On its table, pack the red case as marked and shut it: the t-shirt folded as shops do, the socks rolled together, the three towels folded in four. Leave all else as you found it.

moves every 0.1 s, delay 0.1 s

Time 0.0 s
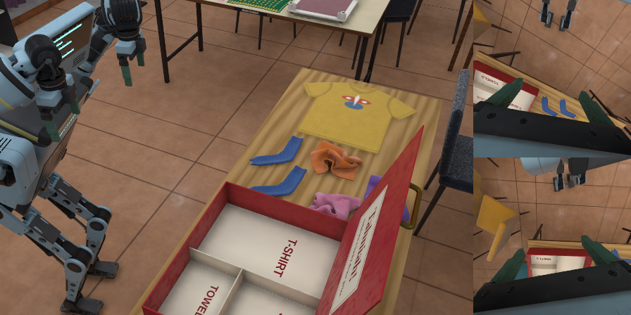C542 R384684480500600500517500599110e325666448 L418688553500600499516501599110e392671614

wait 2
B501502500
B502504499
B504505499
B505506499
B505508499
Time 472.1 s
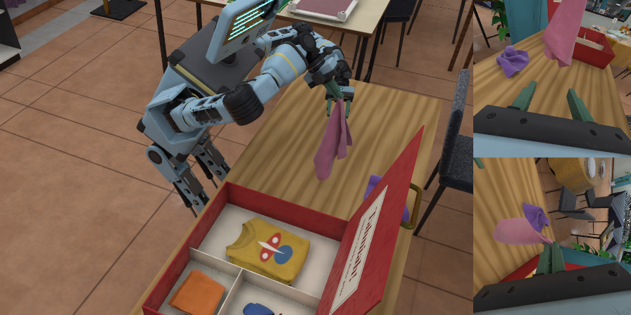C542 R586712556564570470563429469003e503689513 L600770605483542411402500518061e573739721

hold
hold
hold
hold
hold
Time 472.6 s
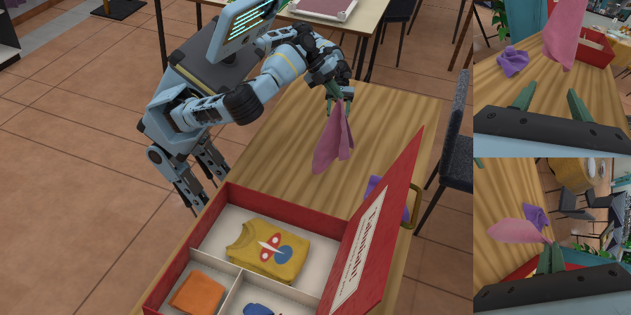C542 R586712556564570470563429469003e503689513 L600770605483542411402500518061e573739721

hold
hold
hold
hold
hold
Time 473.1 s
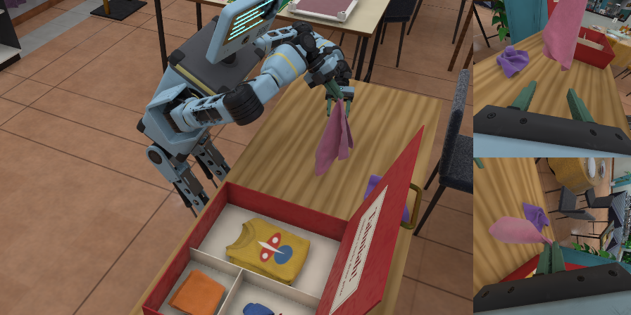C542 R586712556564570470563429469003e503689513 L600770605483542411402500518061e573739721

hold
hold
hold
hold
hold
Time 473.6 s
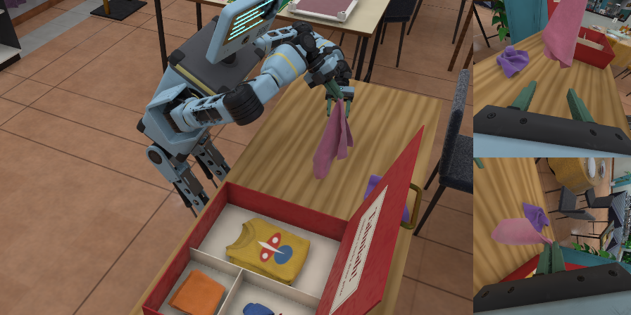C542 R586712556564570470563429469003e503689513 L600770605483542411402500518061e573739721

hold
hold
hold
hold
hold
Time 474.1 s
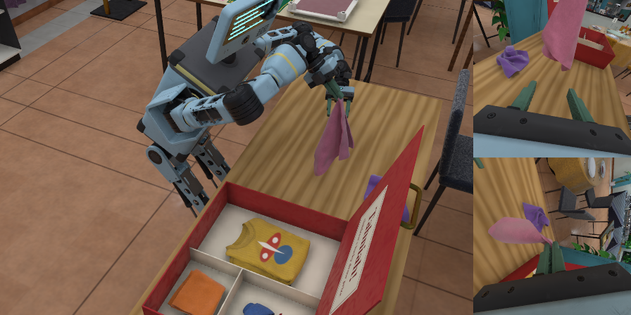C542 R586712556564570470563429469003e503689513 L600770605483542411402500518061e573739721

hold
hold
hold
hold
hold
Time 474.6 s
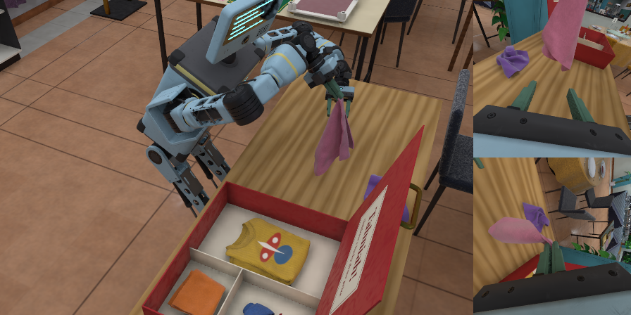C542 R586712556564570470563429469003e503689513 L600770605483542411402500518061e573739721

hold
hold
hold
hold
hold
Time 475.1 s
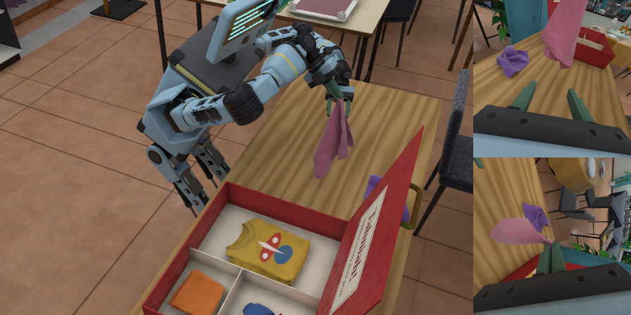C542 R586712556564570470563429469003e503689513 L600770605483542411402500518061e573739721

hold
hold
hold
hold
hold
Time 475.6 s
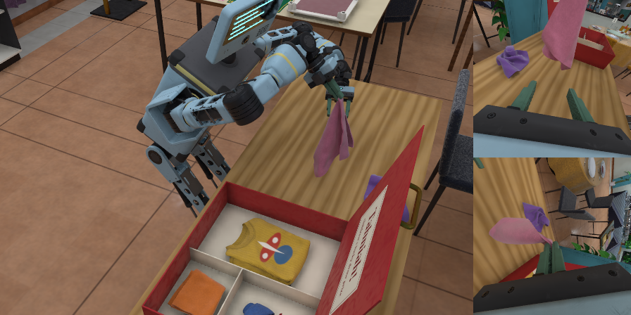C542 R586712556564570470563429469003e503689513 L600770605483542411402500518061e573739721

hold
hold
hold
hold
hold
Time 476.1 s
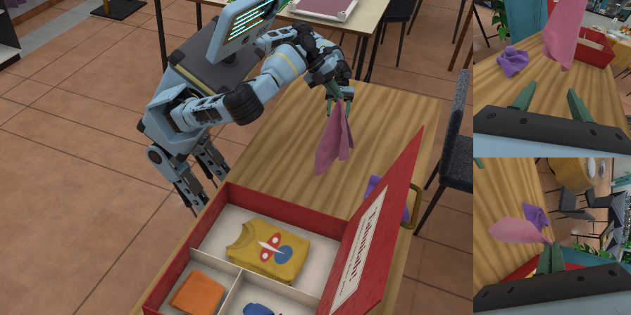C542 R586712556564570470563429469003e503689513 L600770605483542411402500518061e573739721

hold
hold
hold
hold
hold
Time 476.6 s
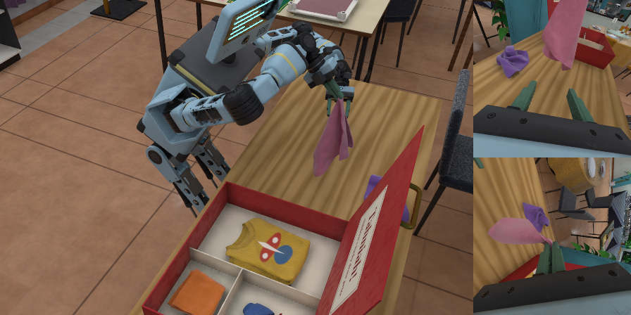C542 R586712556564570470563429469003e503689513 L600770605483542411402500518061e573739721

hold
hold
hold
hold
hold
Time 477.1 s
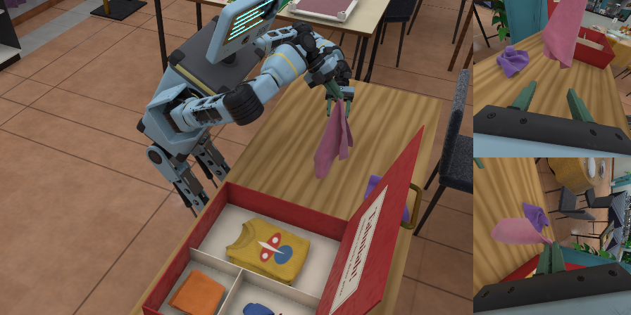C542 R586712556564570470563429469003e503689513 L600770605483542411402500518061e573739721

hold
hold
hold
hold
hold
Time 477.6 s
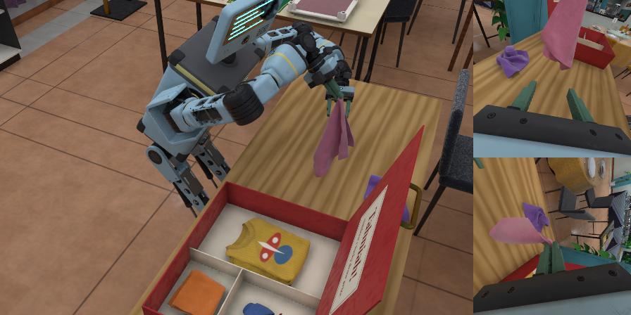C542 R586712556564570470563429469003e503689513 L600770605483542411402500518061e573739721

hold
hold
hold
hold
hold
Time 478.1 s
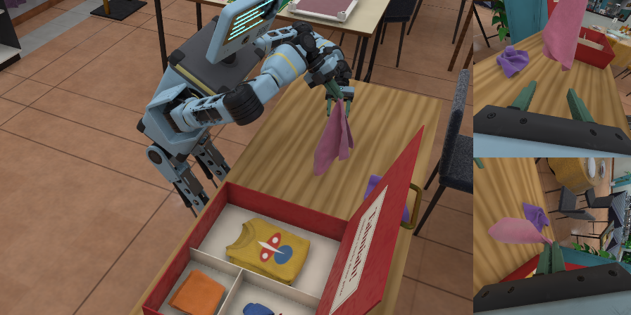C542 R586712556564570470563429469003e503689513 L600770605483542411402500518061e573739721

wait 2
R500500500500498500500
R499500501500496500500
R498501501500493500500 L500500500501499503500
R498501501500491500500 L499500500502497507500
R498500500500490500500 L498500500502496512500
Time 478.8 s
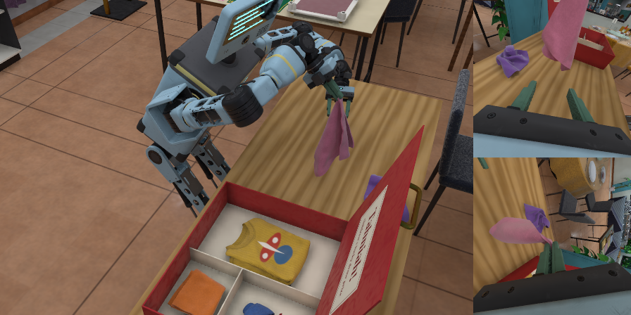C542 R586712556566570473565429473003e502690511 L600770605483542411402498518061e573739721

R498500501500490501500 L498500501503495515500
R498501501500490501500 L499500501503494517500
R499502502500490500500e493504491 L499500501503494517500
R499501501501490500500 L498500501504494517500
R498500501501490500500 L497499501504494517500
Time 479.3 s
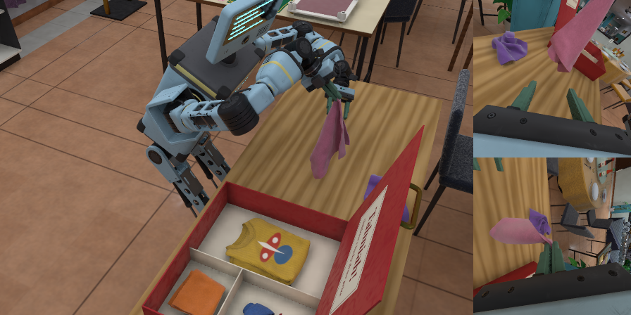C542 R585713556569571486569429486003e499693505 L600770605480541411405470507061e573739721

R497501501500490500500 L498500501503495517500
R498501502500490500500 L498500501503495516500
R499501501500490501500 L498500500503494516500
R498501501500490501500 L498500501503494517500
R498501501500490500500 L498500501503494517500
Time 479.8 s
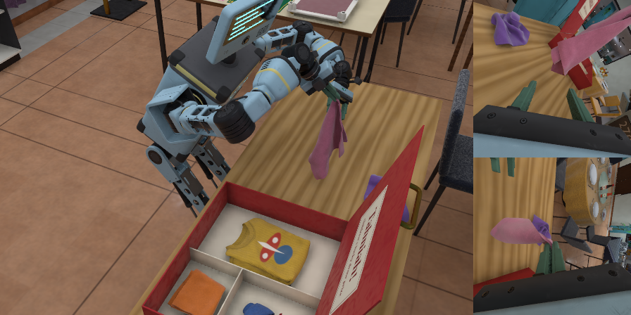C542 R584713557571571500571429500003e497697500 L598769606477539411419441495061e573738721

R498501501500490500500 L499500501504494516500
R498500501500490500500 L498499501504494516500e500496500
R498500501500490500500 L498499501503495517500
R498501501500490500500 L498500501504495517500
R498501502501490500500 L498501501505495517500
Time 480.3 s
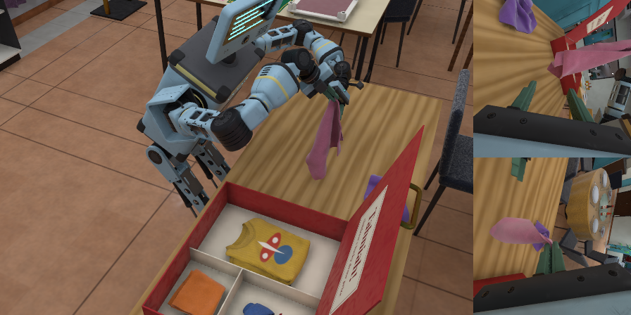C542 R583713557569571513570429513003e495701497 L597769606474536410444419483061e573737721

R498501501501490500500 L498499501505495517500
R498501501500490500500 L498499501505496516500
R498500502500490500500 L498500500505496516500
R498501501500490501500 L498500501505495517500e501495499
R498501501500490500500 L498500501505495517500
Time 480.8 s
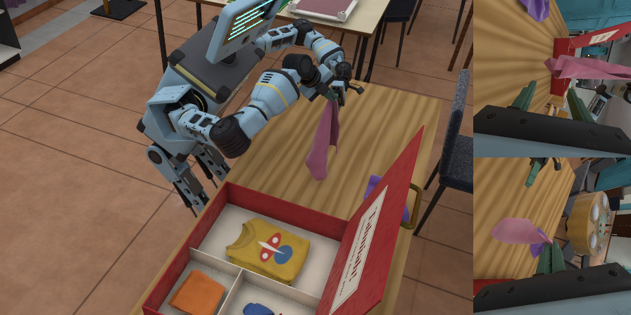C542 R582714558566571526566429526003e494705494 L596769606471535411475407472061e573737720

R498501501500490500500 L498499501504496516500
R498500501500490500500 L498500501504496516500
R498500501500490500500 L499500501505495517500
R498501501500490500500 L499500501505495517500
R498501501500490500500 L498500501505496517500
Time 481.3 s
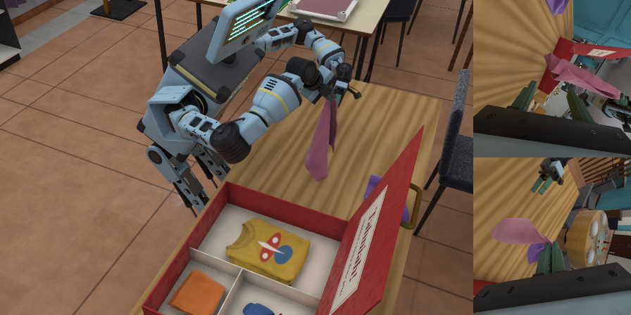C542 R580714559560571538560429538003e494709493 L595769607468532411508407463061e574735720

R498500501500490500500e500503499 L498500501505496517500
R498501502500490501500 L498500501505495516500
R498501502500490500500 L498500501506496516500
R498501502501490500500 L498500501506497517500
R498500501501490500500 L499499501506496516500
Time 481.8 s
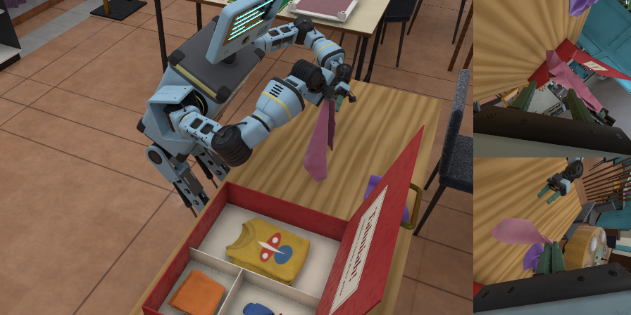C542 R579715559552571548551430549003e495712492 L594769608465530411541419457061e574735720

R498500501500490500500 L498499501506496516500e502494497
R498500501500490500500 L498500501506497517500
R498500501500490500500 L498500501507497516500
R499501501500490500500 L498500501507497516500
R498501501500490500500 L498499500506497517500
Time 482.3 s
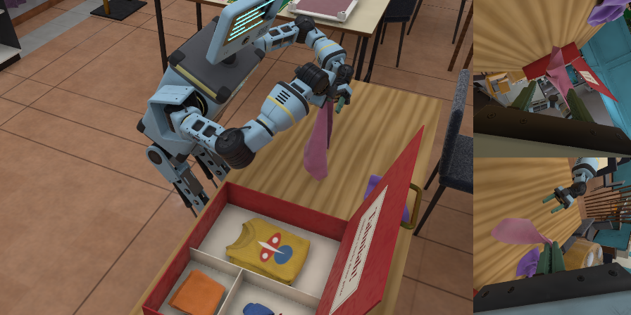C542 R578715560542571557541429557003e498715493 L593769608462528412566442453061e574732719

R498500501500490500500 L498500501506497517500
R498500501500490500500 L498500501507497516500
R498501502500490500500 L499500501507497516500
R498501501500490500500 L498500501506496516500
R498500501500490500500 L498500501506496516500
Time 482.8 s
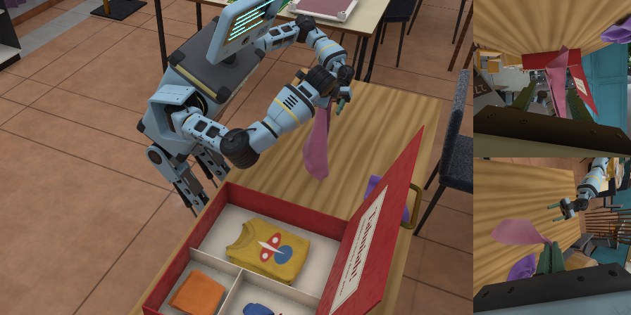C542 R577715560530571564530429564003e501717495 L592769609459525413583472453061e575732718

R498500501500491500500 L498499501506497516500
R498500501500492500500 L499500501505498513500
R499500501500495500500 L499500500503498509500
R500500501500497500500 L500500500502499504500
R500500500
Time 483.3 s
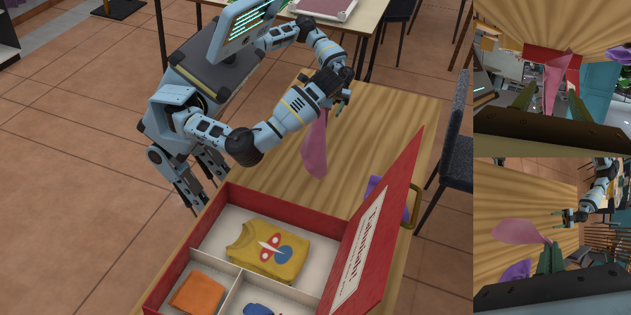C542 R576715561520571568520429568003e505718498 L591769609458522412590499456061e575731718

hold
hold
hold
hold
hold
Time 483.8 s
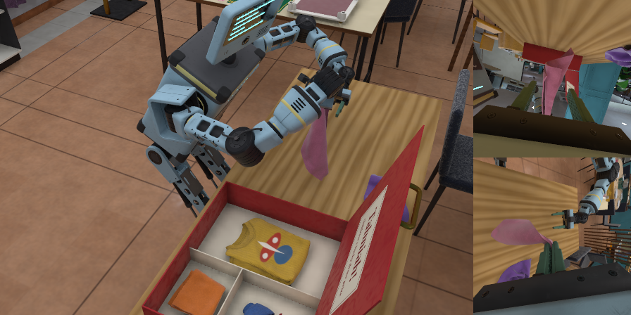C542 R576715561519571568519429568003e505718498 L591769609457523412590500456061e575731718

hold
hold
hold
hold
hold
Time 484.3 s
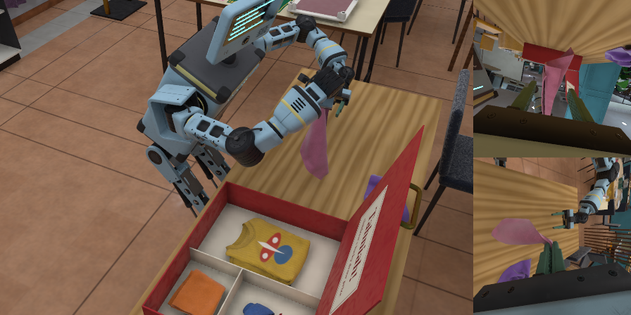C542 R576715561519571568519429568003e505718498 L591769609457523412590500456061e575731718

hold
hold
hold
hold
hold
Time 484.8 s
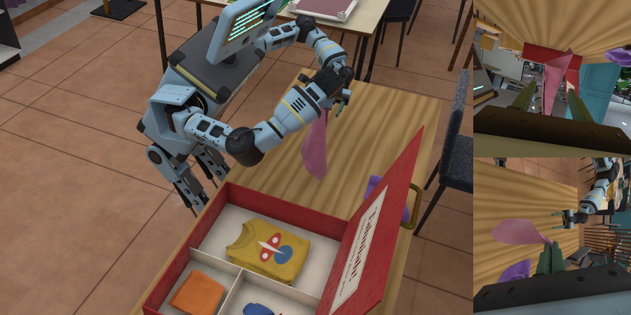C542 R576715561519571568519429568003e505718498 L591769609457523412590500456061e575731718

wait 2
L497499497500500500497
L494498494
L491496489500500500497
L488495486501500500492e504494493
Re499498499 L487495485501500499500e504493493
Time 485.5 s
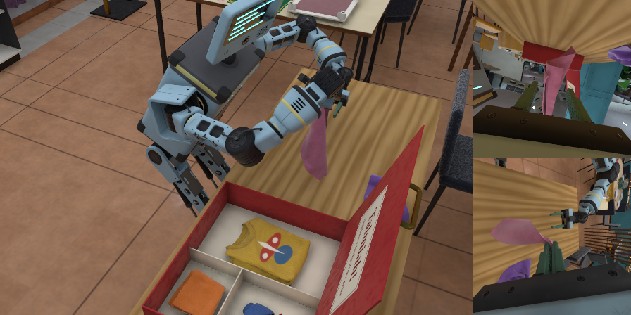C542 R576715561519571568519429568003e505718498 L588767605457523412590500456050e576731717

L487495485501500499496e504495492
L487495485e504496492
L487496485500500500496
L487495485500500499500
L487496485501500499500
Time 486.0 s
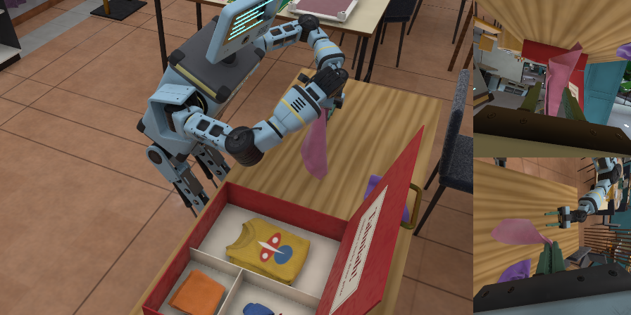C542 R576715561519571568519429568003e505717498 L581765597458524413590500456042e578728713

L490496488
L494497493
R500500500 L497498497
hold
hold
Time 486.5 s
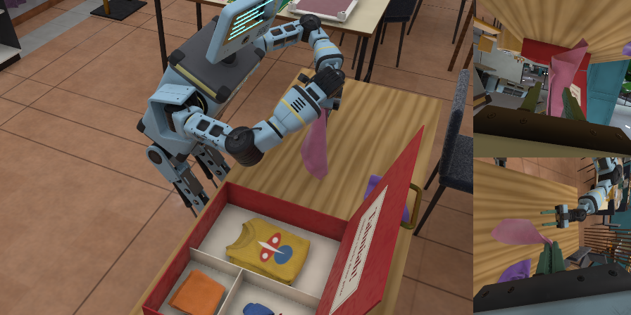C542 R576715561519571568519429568003e505717498 L578763592458525413590500456042e579727710

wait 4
L499501497
L497502494501500500497
L495504491
L494505488
L493505487501501499500
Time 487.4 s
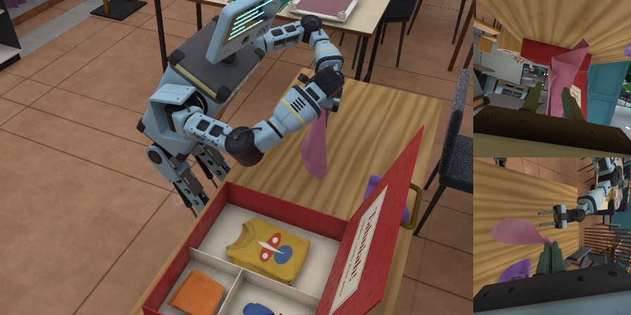C542 R576715561519571568519429568003e505717498 L576764589458526413590500456039e580727708

L493504487
L493504487501501500500
L493505488501501500497
L493505488
L493504488501501499500
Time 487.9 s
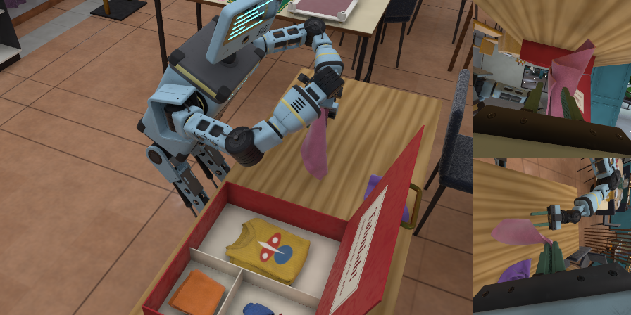C542 R576715561519571568519429568003e505717498 L572767582456528415589500454036e584727701

L494503490
L496502493
hold
L500500499
L501500500500500500486
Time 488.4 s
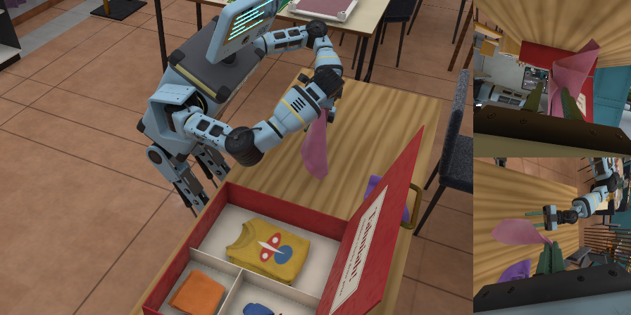C542 R576715561519571568519429568003e505717498 L570768578456529415589500454036e585727696

hold
L500500500
hold
L500500500500500500488
hold
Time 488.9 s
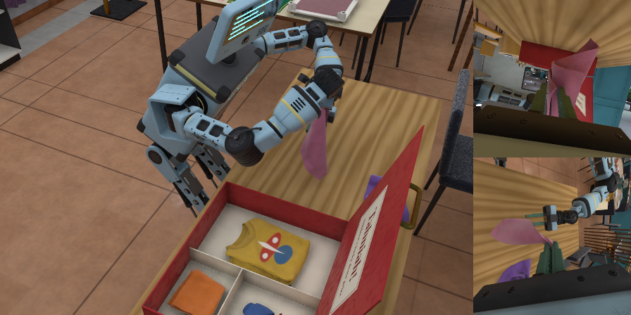C542 R576715561519571568519429568003e505717498 L570768578456529415589500454015e585727696

L500500500500500500495
L500500500500500500495
hold
hold
hold
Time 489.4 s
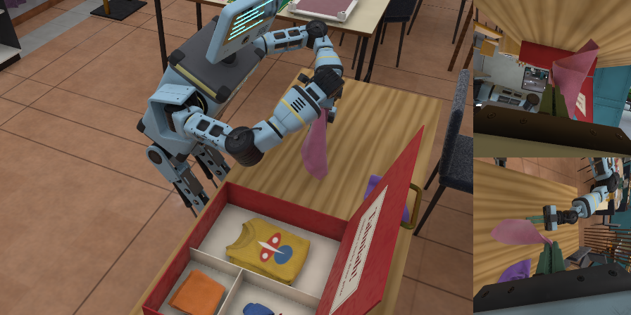C542 R576715561519571568519429568003e505717498 L570768578456529415589500454003e585727696

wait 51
R500500500500503500500 L501498502501500499500
R500500500499505501500 L503497505502499498500
R499500499499508501500 L504495507503499497500
R499500500499510501500 L506493509504499496500
R499500499499511501500 L507493510504499495500
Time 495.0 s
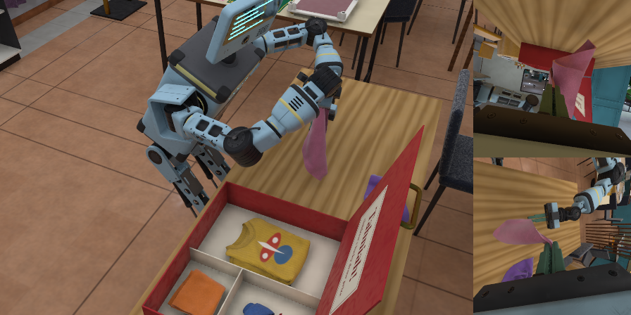C542 R576716561523572566525430567003e503717497 L572767580457533416589499455003e584724698

R499500499498512501500 L507493510504499495500
R499501500498512501500 L507492510504499495500
R499500500499512501500 L507492510504499495500
R499500499499512501500 L507493510504499495500
R499500499498511501500 L507492510505499495500
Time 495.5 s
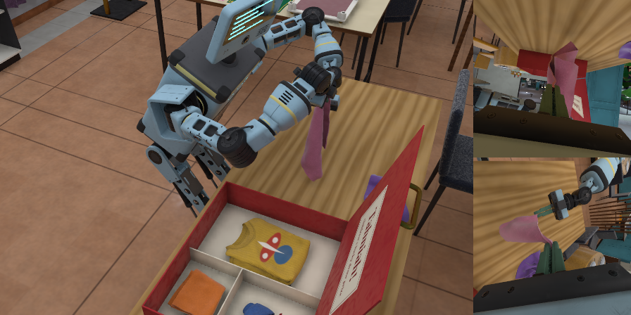C542 R576716560536574557540432562003e499715494 L575763585463543418590494456003e581714701

R499501499498511501500 L507492509505499495500e493485506
R499501499498512501500 L507492509504499495500e494492507
R499500500498512501500e493489499 L508492509504499496500e494493509
R499500500499512501500 L508492509504499495500e494492508
R499501499499512501500 L508492509504499494500e494492507
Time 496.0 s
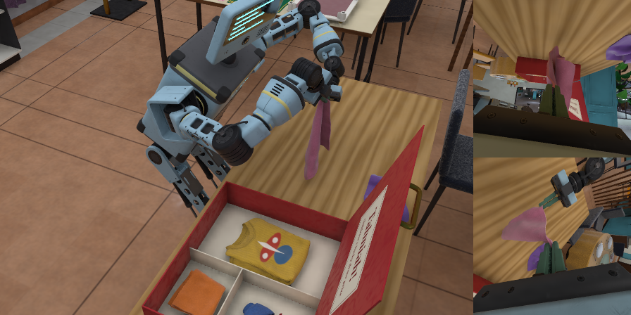C542 R575716560546576546554435553003e495710493 L579758591469553421590490457003e577707705

R499502499499511502500 L507492509505498495500e494493507
R499502499499511503500 L508491509505498495500e495496507
R499503499498512503500 L509491509505499494500e495495506
R499503500498512502500 L509491509505499494500e496496504
R498504500499511502500 L509491508504499494500e496497505
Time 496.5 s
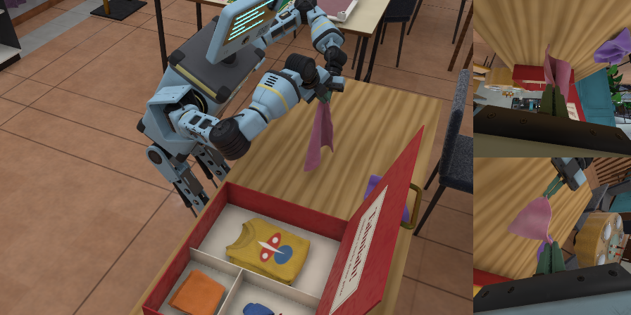C542 R575717560552579533568439541003e494706494 L584754596477562425590484459003e574704709

R498505499499511503500 L509491508504498495500e496497505
R499506499499511503500 L509491508505498495500e497499505
R499505500499512502500 L509491508505499494500e497498504
R498506500499512502500 L509491508505499494500e497496503
R498506500498511502500 L508491508505498494500e497495502
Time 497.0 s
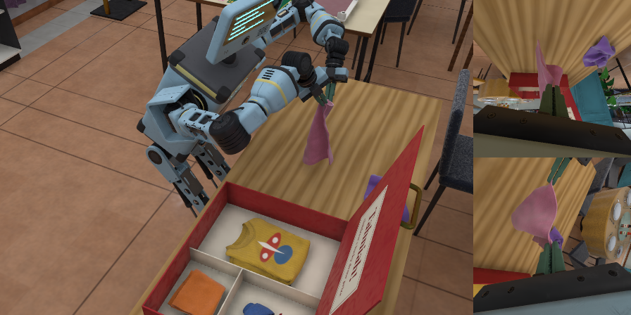C542 R574720560554582520578443526003e494702496 L588749601485571431589479459003e572702711

R499507499498511503500 L507493507504498494500e496495503
R499507499499512503500 L506495506504499495500e497496501
R499506500500512503500 L505494506505499495500e498496500
R499506500501511503500 L504494505505499494500e498496500
R499507500502511503500 L504495505505499494500e499497500
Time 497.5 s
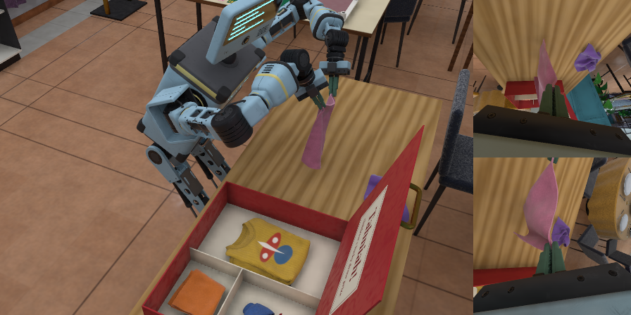C542 R573724559552585507584447509003e495698499 L592745605495578438588474460003e571700712

R498509500502511503500 L504496505505498495500e499497499
R499509500502511502500 L504495505504498495500e499497499
R499510500503511503500 L503495504504499495500e499497499
R499509500503511503500 L504495504504499494500e499497498
R499511500502511503500 L504496504505499494500e500498498
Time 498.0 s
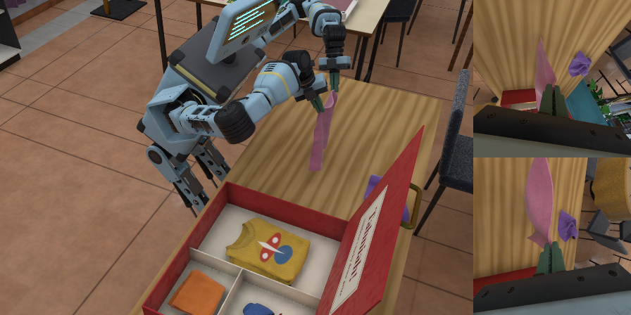C542 R573728559548588500587452489003e497697501 L594742607504583445586468459003e570698712

R498510500502511503500 L503496504505499495500e500497498
R498511500503511503500 L502497504504498495500e499496498
R499512500503511503500 L502497503504498494500e500498498
R499512501502511503500 L502497502504499494500
R499512501502510502500 L502498503504499495500e501498496
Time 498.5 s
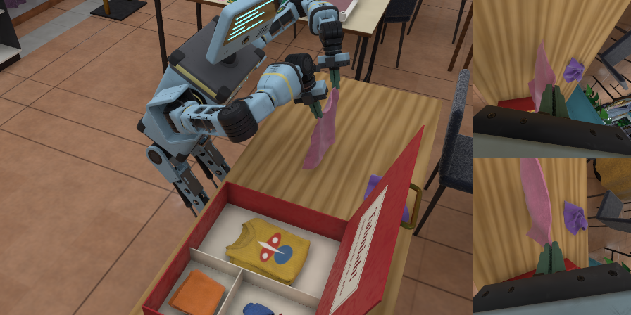C542 R572735559542591495585459468003e500697503 L595740610515587452583463459003e570697710

R499510500502508502500 L501499502504499496500
R499507500502506502500 L501500501e503503497
L500499500501500499500
R501501500500501500500
L500500500
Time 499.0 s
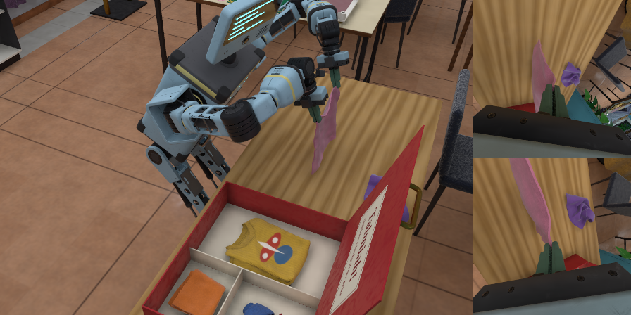C542 R571739560538592493582463456003e502698504 L596739610520588458582461458003e571697709

hold
hold
hold
hold
hold
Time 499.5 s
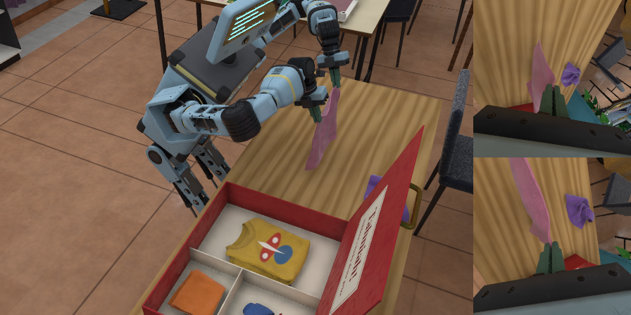C542 R572739560538592492582463456003e502698504 L596739610521588458582461458003e571697709

hold
hold
hold
hold
hold
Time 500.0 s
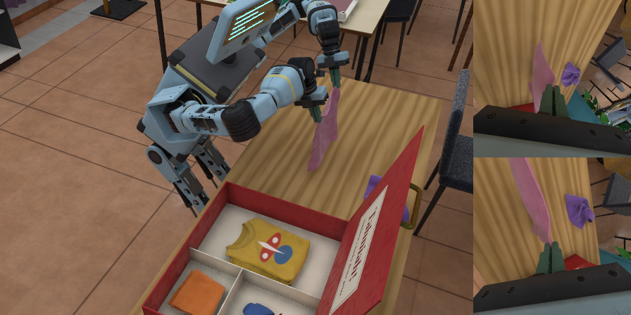C542 R572739560538592492582463456003e502698504 L596739610520588458582461458003e571697709

hold
hold
hold
hold
hold
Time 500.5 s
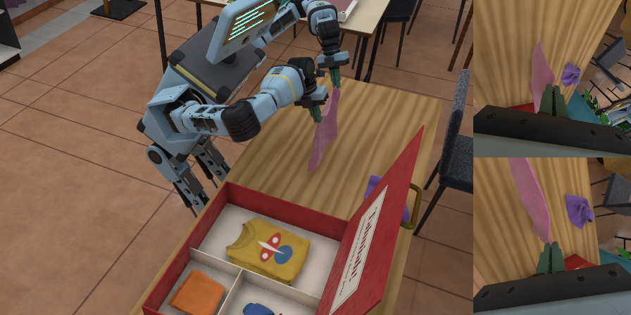C542 R572739560538592492582463456003e502698504 L596739611520588458582461458003e571697709

hold
hold
hold
hold
hold
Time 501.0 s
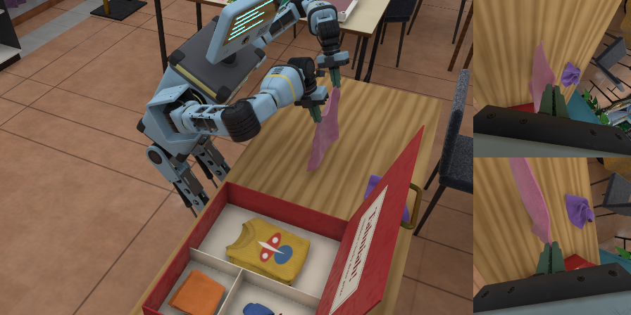C542 R572739560538592492582463456003e502698504 L596739611520588458582461458003e571697709

R492500503 L493500504e500505505
R484501507501500501500 L485501508501500501500e501510508
R479502511501500502500 L479503512502500502500e501512509
R477504511501499503500 L478505513502501502500e501513510
R482507508502499504500 L484507510502501503500e501510507
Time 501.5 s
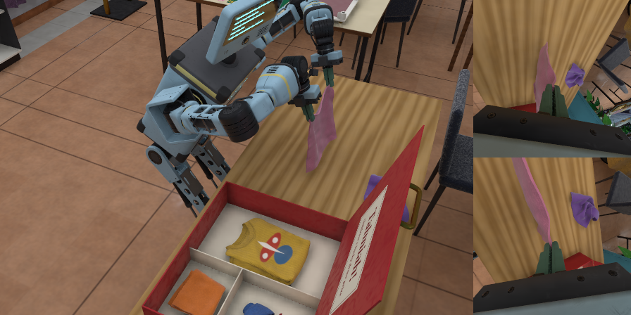C542 R564740563536593493583465456003e500697503 L589740614519589459582463457003e571701712

R491510505502500504500 L491509505502501503500e503509502
R501514500501500503500 L501513500502501502500e506511498
R509515495501500502500 L510516495501501502500e508511494
R515515492 L515515492e507506491
R518514491501500501500 L517514491501500501500
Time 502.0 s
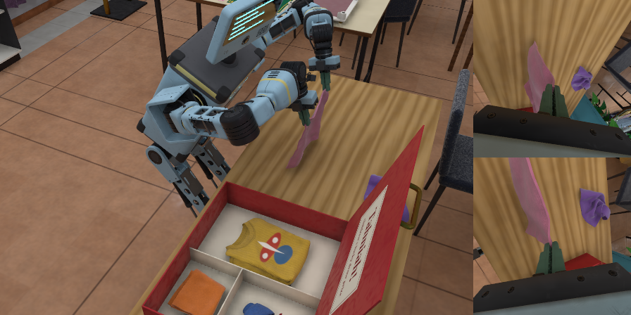C542 R563746563531595496584470455003e501700502 L588747615514591461583468454003e573707712

R519512490 L519511490
R520509490501500501500 L520509489
R520507490 L520508490500500501500
R520508489500500501500 L520508490
R519509490 L520509490500501500500
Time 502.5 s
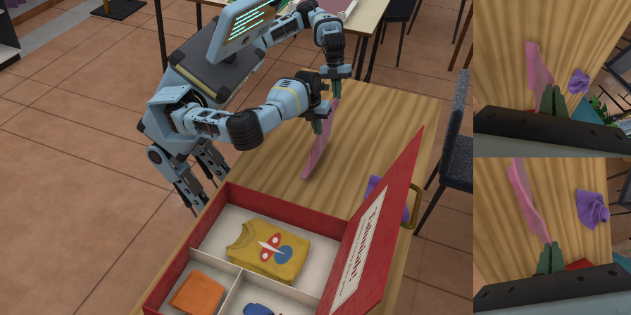C542 R574752558530595497585472455003e505705503 L599752610512592462584470454003e577708706

R519510490501499501500 L519510490501501500500
R518512490 L518512491501500501500
R518513491 L518513490
R517514492500500500500 L517514491
R516514492 L516514492500500500500
